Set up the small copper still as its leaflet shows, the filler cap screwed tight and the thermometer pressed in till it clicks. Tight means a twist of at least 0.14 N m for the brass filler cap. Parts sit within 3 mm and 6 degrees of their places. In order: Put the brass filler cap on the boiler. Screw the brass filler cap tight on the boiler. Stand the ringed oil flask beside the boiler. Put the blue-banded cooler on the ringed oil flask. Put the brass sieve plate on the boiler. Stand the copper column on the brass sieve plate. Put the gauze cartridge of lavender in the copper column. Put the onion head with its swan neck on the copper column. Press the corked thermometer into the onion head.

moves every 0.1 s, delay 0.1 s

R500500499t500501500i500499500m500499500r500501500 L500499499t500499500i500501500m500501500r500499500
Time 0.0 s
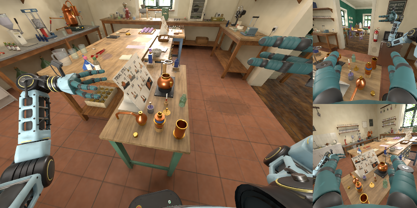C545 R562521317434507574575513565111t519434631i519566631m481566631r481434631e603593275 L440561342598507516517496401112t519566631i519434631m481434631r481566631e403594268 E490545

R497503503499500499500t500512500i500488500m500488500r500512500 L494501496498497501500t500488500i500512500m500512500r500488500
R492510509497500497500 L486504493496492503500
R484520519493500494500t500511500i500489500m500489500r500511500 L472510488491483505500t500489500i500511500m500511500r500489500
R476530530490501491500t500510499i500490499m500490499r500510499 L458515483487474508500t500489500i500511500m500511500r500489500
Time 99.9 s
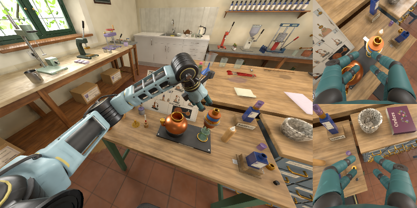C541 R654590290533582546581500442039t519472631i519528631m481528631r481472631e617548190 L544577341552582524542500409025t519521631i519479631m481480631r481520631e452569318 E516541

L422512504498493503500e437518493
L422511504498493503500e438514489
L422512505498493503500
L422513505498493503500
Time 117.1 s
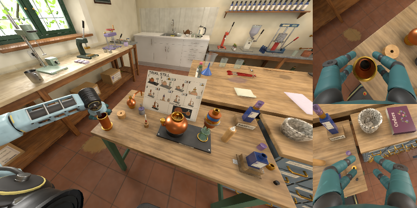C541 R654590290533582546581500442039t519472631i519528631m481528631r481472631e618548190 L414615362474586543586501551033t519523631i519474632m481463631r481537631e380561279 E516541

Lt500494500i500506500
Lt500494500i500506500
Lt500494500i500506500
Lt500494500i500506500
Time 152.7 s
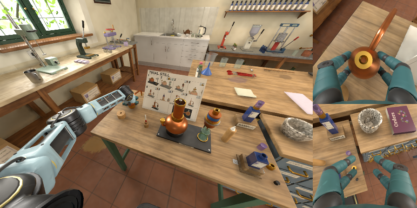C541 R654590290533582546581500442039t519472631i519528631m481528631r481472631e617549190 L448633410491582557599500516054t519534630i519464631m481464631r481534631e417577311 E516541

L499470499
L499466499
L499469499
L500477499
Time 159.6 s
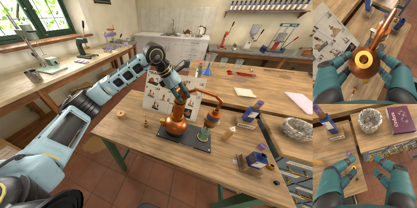C541 R654590290533582546581500442039t519472631i519528631m481528631r481472631e617549190 L527571352557581511518501402054t519534630i519464631m481464631r481534631e433562319 E516541

L498508499i502540486m503540486r503462486
Lt499477495i503540486m503540486r503462486
Li503540486m503540486r503462486
Li503540486m503540486r503462486
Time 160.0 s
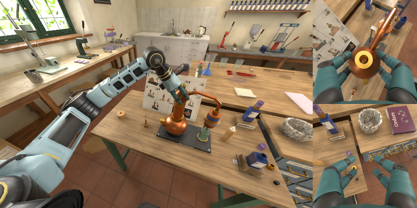C541 R654590290533582546581500442039t519472631i519528631m481528631r481472631e617549190 L527574352557581511518501402054t519534630i519464631m481464631r481534631e432564319 E516541

L499500499t499476494i503540486m503540486r503462486
Li503540486m503540486r503462486
Li503540486m503540486r503462486
Lt499488498i502522495m502521495r502480495
Lt501500500i500501500m500501500r500501500
Lt500502500i500498500m500498500r500502500
Lt500504500i500496500m500496500r500504500
Lt499510500i500490500m500490500r500510500
Lt499513500i500488500m500488500r500513500
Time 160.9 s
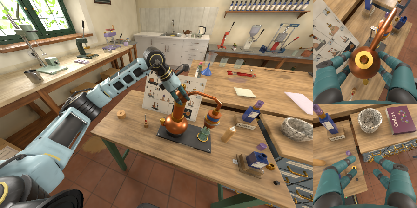C541 R654590290533582546581500442039t519472631i519528631m481528631r481472631e617549190 L527575352557581511518501402060t519537630i519461631m481461631r481537631e432564319 E516541

Lt500509500i500491500r500510500
Lt500503500i500497500m500497500r500505500
Li500501500r500501500
Lm500502500
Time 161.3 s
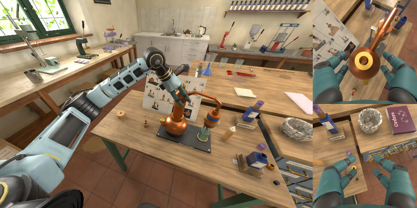C541 R654590290533582546581500442039t519472631i519528631m481528631r481472631e617549190 L527575352557581511518501402079t519547631i519452631m481452631r481548631e432564319 E516541

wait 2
L498489499
L496478499
L495463499
L492456498500499500500t500493500i500506500m500506500r500494500
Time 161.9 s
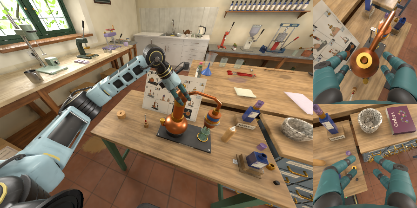C541 R654590290533582546581500442039t519472631i519528631m481528631r481472631e617549190 L527571352557581511518501402078t519547631i519452631m481453631r481548631e433563319 E516541

L485458496500494500500t500487500i500512500m500512500r500488500
L476467494499487500500t500487500i500512500m500512500
L467481492499481501500t500487500i500512500m500512500r500488500
L461492492498476502500t500488500i500512500m500512500r500488500
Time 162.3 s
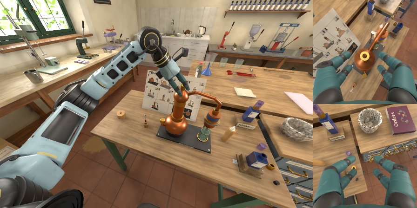C541 R654590290533582546581500442039t519472631i519528631m481528631r481472631e617549190 L522559352556581515525500403056t519535631i519462631m481462631r481538631e432557320 E516541

L459500491498474502500t500488500i500512500m500512500r500488500
L458503491498473502500t500489500i500512500m500512500r500488500
L458506491498473502500t500496500i500511500m500510500r500489500
L458508492498473502500t500496501i500505500m500505500r500494500
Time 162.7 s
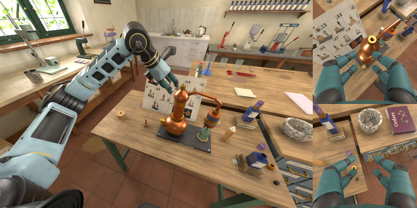C541 R654590290533582546581500442039t519472631i519528631m481528631r481472631e617549190 L510559349549582528550499414030t519521631i519475631m481475631r481525631e423556318 E516541

L457513494497473502500t500499500r500498499
L458519497497473502500t500494499i500507498m500508498r500493498
L458530503497473503500t500499500i500502500m500502500r500498500
L461541509498474503500
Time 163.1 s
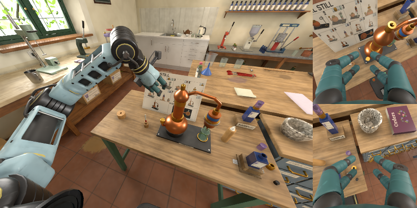C541 R654590290533582546581500442039t519472631i519528631m481528631r481472631e617549190 L497563348538584539573499431020t519518631i519481631m481481631r481519630e414557314 E516541

L466553516498477503500
L472561521498481502500
L478567524499485501500
L481569526499487501500
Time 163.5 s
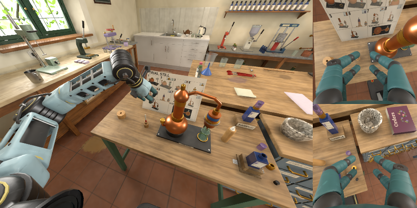C541 R654590290533582546581500442039t519472631i519528631m481528631r481472631e617549190 L487579354526586544587499451021t519519631i519481631m481481631r481519631e406561310 E516541

L483570526500488501500
L486568525500489501500
L490561522500492501500
L494551517
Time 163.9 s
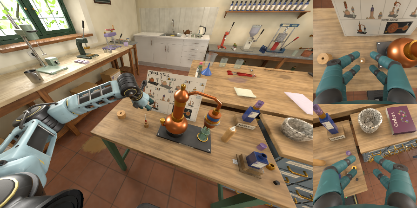C541 R654590290533582546581500442039t519472631i519528631m481528631r481472631e617549190 L482600362519586546593499463021t519519631i519481631m481481631r481519631e403568307 E516541

L497533510
L499518505
hold
hold
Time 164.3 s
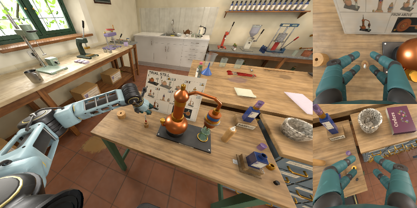C541 R654590290533582546581500442039t519472631i519528631m481528631r481472631e617549190 L481611365518587547594500465021t519519631i519481631m481481631r481519631e403572306 E516541

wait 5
L500499499
hold
hold
hold
L499508499500499500500
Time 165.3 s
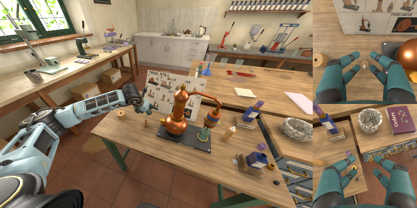C541 R654590290533582546581500442039t519472631i519528631m481528631r481472631e617549190 L482611366518586547594500465021t519519631i519481631m481481631r481519631e404573306 E516541

L499516498
L498525497
L498530498
L498532498
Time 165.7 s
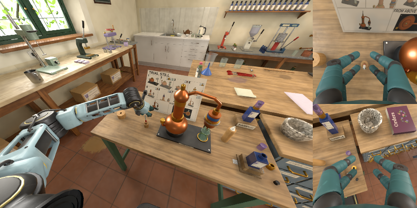C541 R654590290533582546581500442039t519472631i519528631m481528631r481472631e617549190 L482616365517587547594500466021t519519631i519481631m481481631r481519631e404574306 E516541

L499534499t500494500i500505500m500505500r500495500
L499531499
L499527499i500505500m500505500r500495500
L499519499t500494500i500505500m500505500r500494500
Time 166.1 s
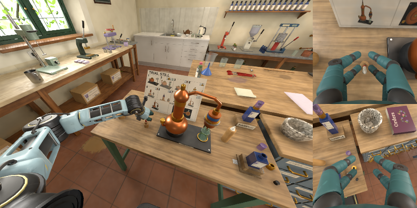C541 R654590290533582546581500442039t519472631i519528631m481528631r481472631e617549190 L482626365517587547594500466013t519514631i519485631m481485631r481515631e404577304 E516541

Lt500494500i500505500m500505500r500495500
Lt500494500i500505500m500505500r500495500
Lt500494500i500505500m500505500r500494500
Li500505500m500501500r500499500
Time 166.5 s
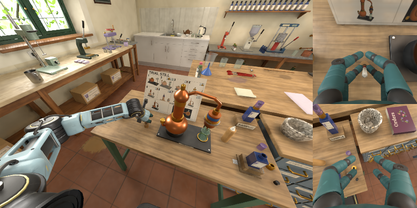C541 R654590290533582546581500442039t519472631i519528631m481528631r481472631e617549190 L482630365517587547594500466001t519508631i519490631m481489632r481511632e404579304 E516541

L499500499i500505500
Lt500497498i500505498m500507497r500493497
Lt500493496i500511494m500514494r500486494
Lt500488493i500517490m500520490r500480490
Lt500488493i500518489m500521489r500479489
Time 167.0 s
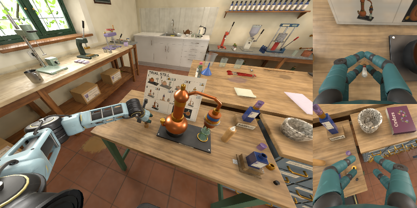C541 R654590290533582546581500442039t519472631i519528631m481528631r481472631e617549190 L482629365517587547594500466000t519505631i519493631m481490631r481509631e404579304 E516541

Lm500520490
Lt500489494i500517491m500520490r500480490
Li500517491
L499499500
L499495500
L499489499
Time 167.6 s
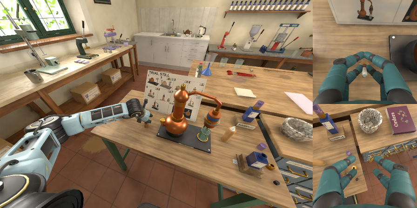C541 R654590290533582546581500442039t519472631i519528631m481528631r481472631e617549190 L482629365517587547594500466000t519504630i519493630m481490631r481509631e404579304 E516541

L499482499
L499477499
L499473500
L499472500
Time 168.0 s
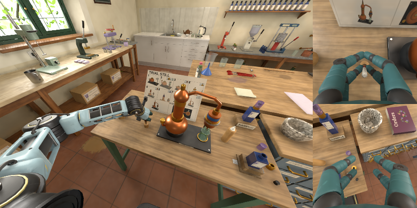C541 R654590290533582546581500442039t519472631i519528631m481528631r481472631e617549190 L482624365517586547594500466000t519504630i519493630m481490631r481509631e404577304 E516541

L499478499
L499486499
hold
hold
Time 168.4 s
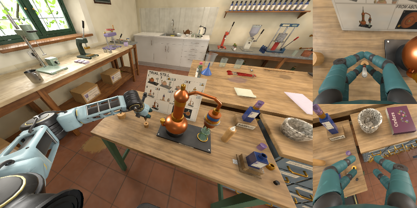C541 R654590290533582546581500442039t519472631i519528631m481528631r481472631e617549190 L481618365517586547594500466000t519504630i519493630m481490631r481509631e403575305 E516541

hold
hold
L501492499
L503482499500501500500
L506468498500502500500
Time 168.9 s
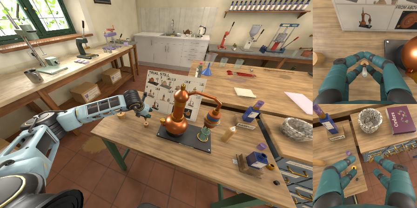C541 R654590290533582546581500442039t519472631i519528631m481528631r481472631e617549190 L482617365517587547594500466000t519504630i519493630m481490631r481509631e404575305 E516541

L508455498500503500500
L510444497500503500500
L511437497500503500500
L512432497500504500500
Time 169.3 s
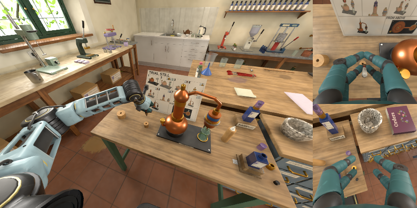C541 R654590290533582546581500442039t519472631i519528631m481528631r481472631e617549190 L484604365518587547593500463000t519504630i519493630m481490631r481509631e405572307 E516541

L512430497500504500500
L513429496500505500500
L513429496500505500500
L517430495500506500500
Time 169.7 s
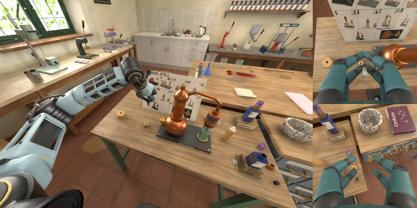C541 R654590290533582546581500442039t519472631i519528631m481528631r481472631e617549190 L489582364520587546591500459000t519504630i519493630m481490631r481509631e410565312 E516541

L521432494500507500500
L529436493500509500500
L536440491500511500500
L544447490500514500500
